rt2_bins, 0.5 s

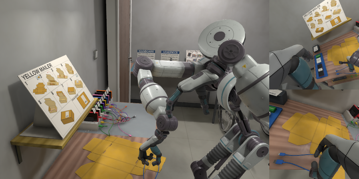R 546 256 68, -15 29 -95, 80 -52 -29, 6, tips 24 39 133, 26 77 136, 9 54 93. L 458 450 479, 0 0 -100, -100 0 0, 119, tips 21 14 152, 30 -130 154, 6 -130 154. Base. Camera 730 1137 825, -9 -93 -35, -100 9 2

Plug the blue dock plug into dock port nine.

0 136 186 105 109 88 170 241 128 128 128 128 128 128 128 128 128 128 128 128 128 128 128 0 128 128 128 128 128 128 128 128 128 128 128 128
